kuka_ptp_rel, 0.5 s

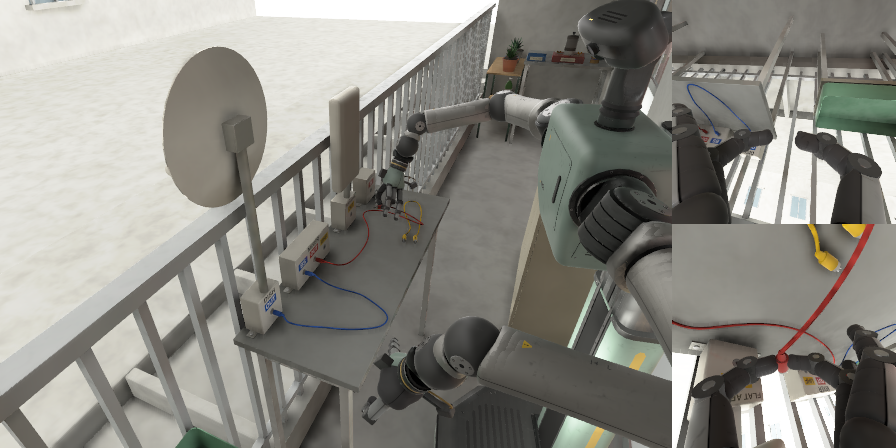R joints 55 75 -67 94 -55 11 -15, 544 -384 96, 30 44 -85, -56 80 21, 8, tips 0 -15 129, 23 77 145, 0 10 130, -23 78 146. L joints 108 100 -114 125 -56 0 5, 443 399 169, 43 -29 -86, 34 93 -14, 22, tips 0 21 129, 23 -101 131, 0 -19 131, -23 -103 129. Torso joints 759. Base. Camera 386 882 866, 21 -81 -55, -97 -23 -3

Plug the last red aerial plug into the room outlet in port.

R: PTP_REL {A1 -6.71, A2 6.64, A3 1.12, A4 -7.57, A5 8.50, A6 0.01, A7 14.48}
R: GRIP(0.0)
R: SET_middle({middle_x 0.0, middle_y 0.0, middle_z 1.0})
L: GRIP(22.4)
